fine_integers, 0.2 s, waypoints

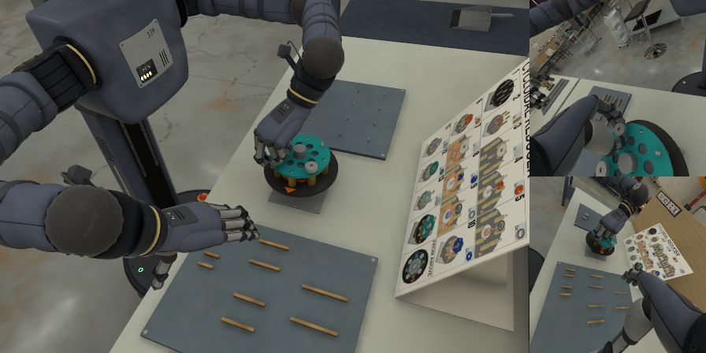R 539 -360 192, 0 0 -100, 34 94 0, 96, tips 15 -26 115, 21 119 115, 4 121 117, -12 121 113, -28 117 92. L 493 -70 115, 0 1 -100, 47 88 1, 17, tips 14 -31 124, 24 -62 126, 6 -63 125, -10 -43 56, -22 -42 51. Base. Camera 830 -571 707, -41 55 -73, 85 51 -9
53904,-36040,19222,5458,30918,7,9600,1511,-2634,11475,2137,11937,11519,402,12051,11661,-1203,12060,11277,-2824,11716,9197,49287,-6972,11477,-7583,-30485,-179,1667,1449,-3083,12399,2450,-6154,12555,649,-6345,12471,-1040,-4258,5607,-2193,-4166,5099,0,0,0

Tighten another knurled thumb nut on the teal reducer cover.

53887,-36045,19197,5459,30924,15,9600,1492,-2590,11455,2134,11940,11515,403,12018,11651,-1199,12063,11272,-2800,11722,9188,49274,-6986,11458,-13109,-28474,-171,169,1449,-3683,12299,2350,-5754,12455,649,-6045,12371,-1064,-4243,5606,-2153,-4164,5094,-8,-2,-4
